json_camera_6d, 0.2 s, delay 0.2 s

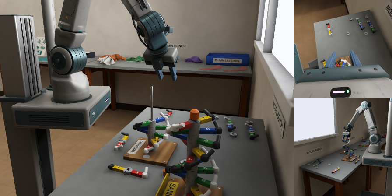R 75 -80 962, 28 64 71, 88 13 -46, 44. Base. Camera 1253, -1 -96 -28
{"arm": {"position": [0.075, -0.080, 0.962], "rotation": [0.387, -0.758, 0.526, 0.878, 0.127, -0.462], "gripper": 0.044}, "base": [0.000, 0.000, 0.000]}

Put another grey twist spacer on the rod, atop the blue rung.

{"arm": {"position": [0.147, -0.049, 1.054], "rotation": [0.303, -0.749, 0.590, 0.928, 0.090, -0.362], "gripper": 0.043}, "base": [0.000, 0.000, 0.000]}
